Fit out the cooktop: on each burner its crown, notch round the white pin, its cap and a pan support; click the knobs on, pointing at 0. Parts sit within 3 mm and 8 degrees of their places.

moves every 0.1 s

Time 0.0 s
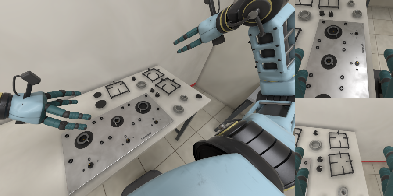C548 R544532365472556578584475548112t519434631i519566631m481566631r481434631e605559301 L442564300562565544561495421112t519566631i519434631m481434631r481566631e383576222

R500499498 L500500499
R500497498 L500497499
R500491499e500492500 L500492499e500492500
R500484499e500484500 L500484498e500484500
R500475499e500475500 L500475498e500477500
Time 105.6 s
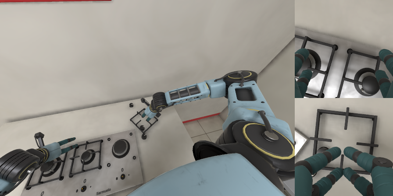C548 R499639340474594522562500578004t519488631i519508631m481507632r481491631e585558321 L391632288476587544588500548102t519559631i519441631m481441631r481559631e385579189

R506506491498507498500t500491500i500513500
R508509488497509497500m500510500
R508510487497509497500m500504500
R506507490498507497500i500501500r500499500
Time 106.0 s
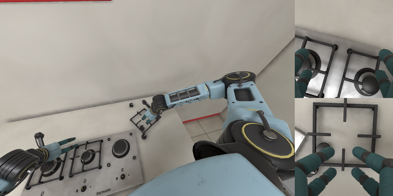C548 R502641336478595521569500573025t519479631i519520631m481520631r481480631e584559322 L391632288476587544588500548102t519559631i519441631m481441631r481559631e385579189

Rt500501500
hold
hold
R501509499499500500500
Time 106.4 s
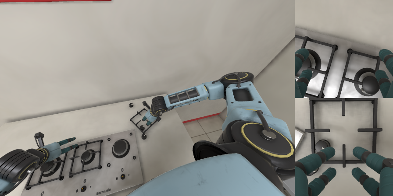C548 R502642335480596521571499570025t519480631i519521631m481520631r481480631e584560322 L391632288476587544588500548102t519559631i519441631m481441631r481559631e385579189

R501519499
R501527499
R501527499
R501524499500500501500
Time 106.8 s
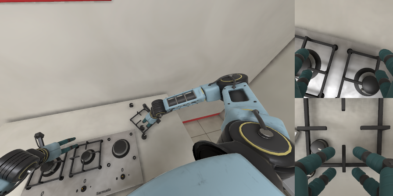C548 R503650335481596520571500570025t519480631i519521631m481520631r481480631e581563323 L391632288476587544588500548102t519559631i519441631m481441631r481559631e385579189

R501519499
R501511499
hold
hold
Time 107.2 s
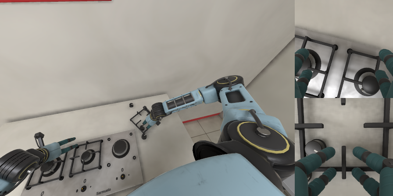C547 R503655335480596520571500570025t519480631i519521631m481520631r481480631e580565323 L391632288476587544588500548102t519559631i519441631m481441631r481559631e385579190

hold
R501501500t500504500i500495500m500495500r500505500
Rm500496500
Rt500504500i500495500m500495500r500505500
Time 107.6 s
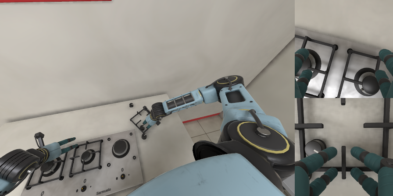C547 R503655335480596520571501570018t519483631i519517631m481518631r481483631e580564323 L391632288476587544588500548102t519559631i519441631m481441631r481559631e385579190

Rt500504500i500495500m500495500r500505500
R500501499t500504500i500495500r500505500
Rt500504500i500495500m500496500r500505500
Rt500504500i500495500m500496500r500505500
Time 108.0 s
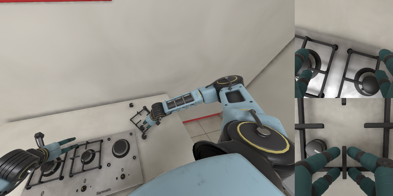C547 R503655335480596520571501570009t519487631i519512631m481514631r481487631e580565323 L391632288476587544588500548102t519559631i519441631m481441631r481559631e385579190

Rt500504500i500495500m500496500r500505500
Rt500504500i500499500m500496500r500505500
Rt500504500m500496500r500505500
Rt500499500i500500499m500498500r500505500
R501501500t500506497i500488495m500491496r500509496
Rt500517491i500472484m500475485r500524485
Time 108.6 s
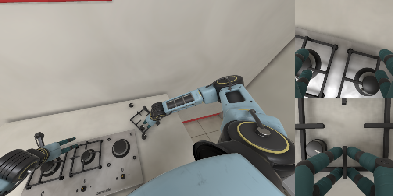C547 R503655335480596520571501570003t519491631i519511631m481511631r481492631e580565323 L391632288476587544588500548102t519559631i519441631m481441631r481559631e385579190

R501500500t500525484i500461472m500463473r500536472
R501494500t500526482i500460468m500462470r500538468
R501487499t500526483i500461469m500462471r500537469
R501475499t500523486i500464473m500465475r500534474
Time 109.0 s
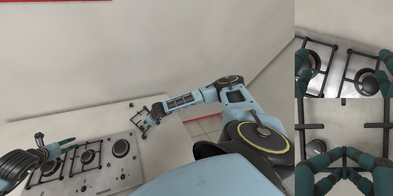C548 R503654335480596519571501570000t519493630i519509631m481509630r481494630e581564322 L391632287476587544588500548102t519559631i519441631m481441631r481559631e385579189

R499467498t500525484i500461469m500462471r500537471
R494462492501494500500
R488464485501488500500e500487502
R481473476500480500500e492490506
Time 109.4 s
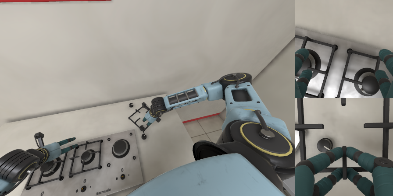C548 R501642333479596519567500574000t519493630i519509631m481509630r481494630e583560322 L391632287476587544588500548102t519559631i519441631m481441631r481559631e385579189

R475484470500475501500e484494509
R471491465500471501500
R469495463500469501500
R468496462500469501500
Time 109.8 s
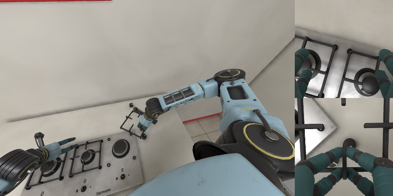C548 R492638322475596511541500591000t519493630i519509631m481509630r481494630e577559326 L391632287476587544588500548102t519559631i519441631m481441631r481559631e385579189

R468498462500469501500
R469499463500469501500
R470500463500469501500
R472502466500471501500
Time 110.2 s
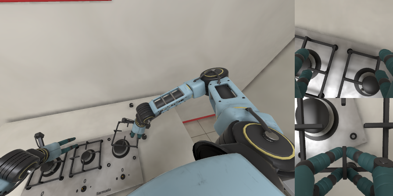C548 R481639310473596501505500600000t519493630i519508631m481509630r481494630e565560330 L391632287476587544588500548102t519559631i519441631m481441631r481559631e385579189

R475506469500475501500
R480514476499480502500
R487522482499486502500e477511500
R494524490499492501500i500460468r500536471e485510499
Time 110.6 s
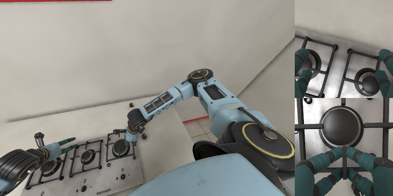C548 R473643301473596493479501598000t519493630i519509631m481509630r481494630e554563331 L391632287476587544588500548102t519559631i519441631m481441631r481559631e385579189

R498520496
R501512499
hold
hold
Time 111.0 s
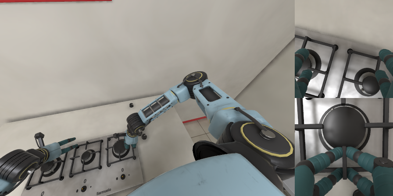C548 R472649300474596492476501597000t519493630i519508631m481509630r481494630e551566331 L391632287476587544588500548102t519559631i519441631m481441631r481559631e385579189

hold
R501499499500500502500
hold
hold
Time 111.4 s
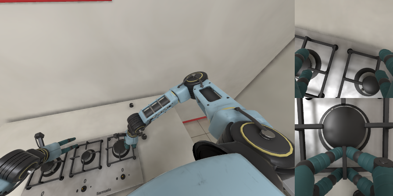C548 R472649300472596492476501597000t519493630i519508631m481509630r481494630e552566331 L391632287476587544588500548102t519559631i519441631m481441631r481559631e385579189

hold
hold
hold
hold
R502498500
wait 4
R501500499
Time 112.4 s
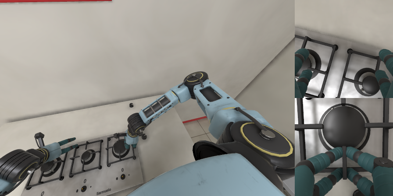C548 R472649300472596492476501597000t519493630i519508631m481509630r481494630e552566331 L391632287476587544588500548102t519559631i519441631m481441631r481559631e385579189

R501502499501501502500
R501504499
R502505499i500460467r500536472
R502505499
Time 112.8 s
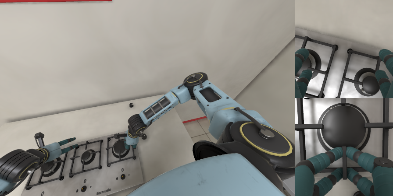C548 R472650300471596493477500597000t519493630i519508631m481509630r481494630e552567330 L391632287476587544588500548102t519559631i519441631m481441631r481559631e385579189

R502504499
R501504500
R501504500
hold
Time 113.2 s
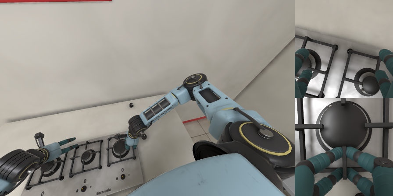C548 R472652300471596493477500597000t519493630i519508631m481509630r481494630e552568330 L391632287476587544588500548102t519559631i519441631m481441631r481559631e385579189

R501501499
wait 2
Rt500513493i500477486m500479488r500520488
Rt500501500i500501500m500501500r500501500
Rt500498500i500502500m500502500r500498500
Rt500496500i500504500m500504500r500496500
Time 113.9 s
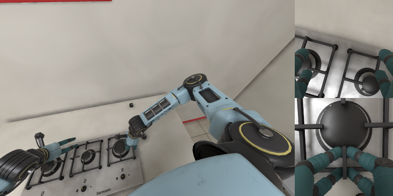C547 R472653300471595494477500597003t519491630i519510631m481511630r481492630e552568330 L391632288476587544588500548102t519559631i519441631m481441631r481559631e385579190

Rt500489500i500510500m500510500r500488500
R501499500t500479500i500521500m500521500r500477500
R501490499t500483501i500523499m500524500r500474500
R501480500t500490501i500512500m500521500r500477500
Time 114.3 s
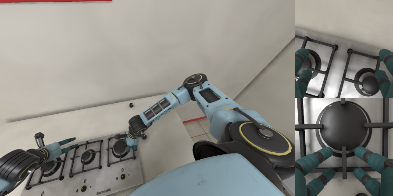C548 R472652300471595493477500597038t519473631i519527631m481527631r481474631e552568330 L391632288476587544588500548102t519559631i519441631m481441631r481559631e385579189

R502469501500502500500i500503500m500505500r500493500
R504464505500505501500i500498500m500497500r500503500
R509471516500516502500m500494501r500506501
R515483528499527503500m500495501
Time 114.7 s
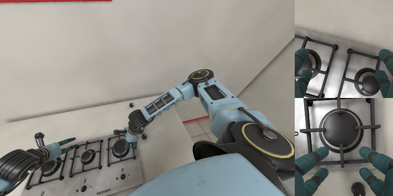C547 R473641302469595495483499599043t519471631i519530631m481532631r481468631e557563331 L391632288476587544588500548102t519559631i519441631m481441631r481559631e385579189

R520495538499536505500i500499500
R522501543500540505500
R523505544501541506500r500501500e530503491
R522506544502541505500
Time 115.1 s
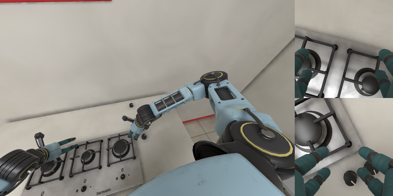C548 R479640316465593509527501596043t519471631i519529631m481529631r481470631e569563328 L391632287476587544588500548102t519559631i519441631m481441631r481559631e385579189

R521508540503539505500
R518508536503535504500
R515507528503528503500
R511505521502520501500
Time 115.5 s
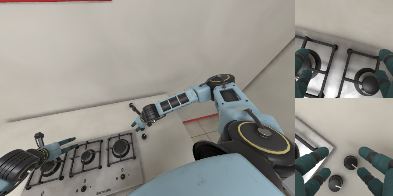C548 R485642328467591525562501579043t519471631i519529631m481529631r481471631e574565326 L391632288476587544588500548102t519559631i519441631m481441631r481559631e385579189

R506502511502511500500
R503501505501505500500
R501500500
hold
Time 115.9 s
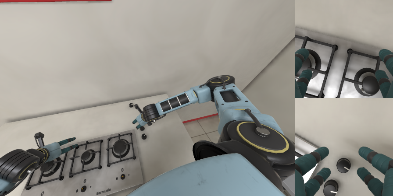C548 R488644333471591530572500569043t519471631i519529631m481529631r481471631e574566325 L391632288476587544588500548102t519559631i519441631m481441631r481559631e385579189

hold
hold
R500511499
R500522499
R500531499
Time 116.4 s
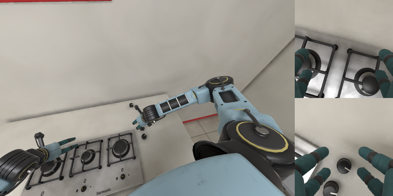C547 R487647332471591530572500569043t519471631i519529631m481529631r481471631e573567325 L391632288476587544588500548102t519559631i519441631m481441631r481559631e385579189

R501532499
R501528499
R501522499
R501513499
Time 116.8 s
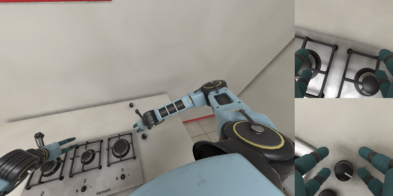C548 R487656332471591530572500569043t519471631i519529631m481529631r481471631e571572325 L391632288476587544588500548102t519559631i519441631m481441631r481559631e385579189

R501506499
hold
hold
hold
R500500499t500507500i500495501m500493500r500506500
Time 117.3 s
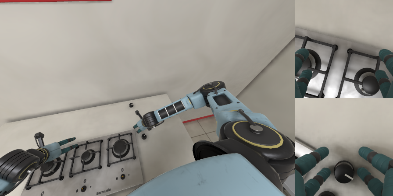C548 R487659332471591530572500570043t519471631i519529631m481529631r481471631e571573325 L391632288476587544588500548102t519559631i519441631m481441631r481559631e385579189

Rt500513500i500489501m500487500r500512500
Rt500513500i500488500m500487500r500512500
Rt500506500i500492500m500494500r500507500
Rt500504499i500494499m500499499r500500499
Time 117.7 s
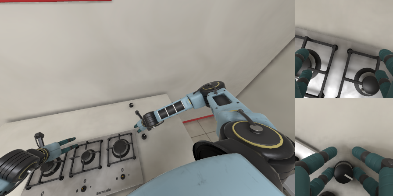C548 R487659332471591530572500570019t519483631i519519631m481521632r481478632e571573325 L391632288476587544588500548102t519559631i519441631m481441631r481559631e385579189

Rt500503499m500493498r500506498
Rt500506498i500492497m500486496r500512496
Rt500509496i500487494m500480493r500519494
Rt500509496i500486494m500479492r500521493
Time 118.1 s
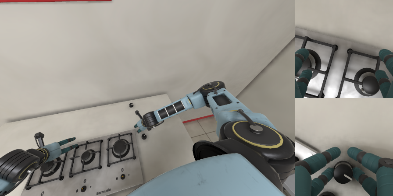C548 R487659332471591530572500570005t519489629i519511629m481519632r481478631e571573325 L391632288476587544588500548102t519559631i519441631m481441631r481559631e385579189

R501498500r500521492
R501490500i500495498
R500481498500499500500t500497502i500505502m500489496r500511497
R497471487500492500500t500494502i500509503m500493497r500507498e504486503
